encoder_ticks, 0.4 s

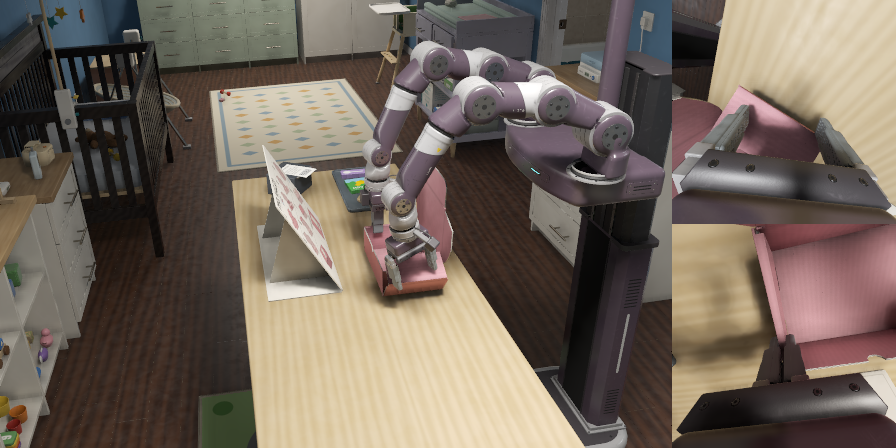R joints -9 68 -4 89 -1 26 11, 511 -117 72, 0 -1 -100, 1 100 -1, 9. L joints 0 61 11 76 8 44 -78, 483 168 87, -21 -9 -97, 93 30 -23, 93. Torso joints 847. Base. Camera 875 1510 961, -13 -88 -47, -98 17 -4
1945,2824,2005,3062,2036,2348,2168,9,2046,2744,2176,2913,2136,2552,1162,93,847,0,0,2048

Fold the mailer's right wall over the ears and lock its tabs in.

1944,2835,2005,3051,2048,2351,2153,0,1980,2732,2182,2926,2168,2519,1372,94,845,0,0,2048
